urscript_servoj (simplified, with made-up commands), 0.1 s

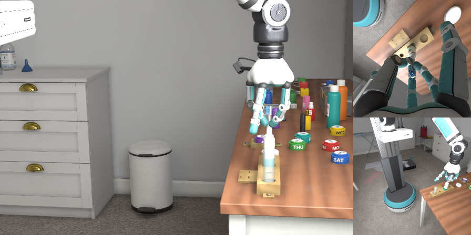R joints -16 67 65 0 47 28, 701 184 132, 0 0 -100, 98 -22 0, 2, tips 0 -10 145, 89 -29 145, 6 8 146, -5 6 146, -95 -31 143. Torso joints 861. Base. Camera 478 -1100 433, 0 98 -22, 100 -1 -2
servoj([-0.2782, 1.1703, 1.1430, 0.0028, 0.8268, 0.4948])
rq_move(251)
set_thumb([0.000, -0.010, 0.145])
set_index([0.089, -0.029, 0.145])
set_middle([0.006, 0.008, 0.146])
set_ring([-0.005, 0.006, 0.146])
set_little([-0.095, -0.031, 0.143])
set_torso([0.861])
set_base([0.000, 0.000, 0.0000])

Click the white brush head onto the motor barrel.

servoj([-0.2782, 1.1716, 1.1439, 0.0019, 0.8259, 0.4867])
rq_move(255)
set_thumb([0.000, -0.011, 0.145])
set_middle([0.006, 0.008, 0.145])
set_ring([-0.005, 0.007, 0.146])
set_little([-0.097, -0.032, 0.142])
